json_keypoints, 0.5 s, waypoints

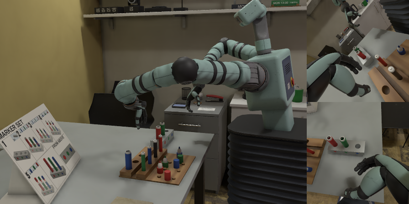R 394 2 172, -46 62 -64, 77 -8 -63, 44, tips 13 11 104, 20 68 105, 6 67 105. L 495 363 173, -1 -6 -100, -14 99 -6, 38, tips 12 -14 105, 20 -64 105, 5 -65 105. Base. Camera -231 1541 610, 48 -85 -24, -88 -48 -3
{"right": {"points": [449.2, -72.0, 248.7, 369.7, 4.7, 191.9, 419.1, -0.6, 151.6], "thumb": [12.8, 11.0, 104.4], "index": [19.9, 67.8, 105.1], "middle": [5.7, 67.4, 104.9]}, "left": {"points": [496.3, 369.8, 292.6, 491.2, 391.1, 171.1, 499.5, 334.0, 174.5], "thumb": [12.2, -14.1, 104.6], "index": [19.7, -64.3, 105.0], "middle": [5.2, -64.5, 105.2]}, "base": [0.0, 0.0, 0.000]}

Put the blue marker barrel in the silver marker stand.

{"right": {"points": [449.1, -72.0, 248.8, 369.8, 4.6, 191.8, 418.8, -0.7, 151.8], "thumb": [12.9, 11.7, 105.0], "index": [19.8, 67.9, 104.8], "middle": [5.5, 66.7, 105.4]}, "left": {"points": [479.9, 489.0, 264.8, 476.4, 516.8, 144.6, 483.7, 459.6, 145.0], "thumb": [12.3, -14.2, 104.6], "index": [19.7, -64.1, 105.0], "middle": [5.2, -64.6, 105.2]}, "base": [0.0, -0.1, 0.000]}
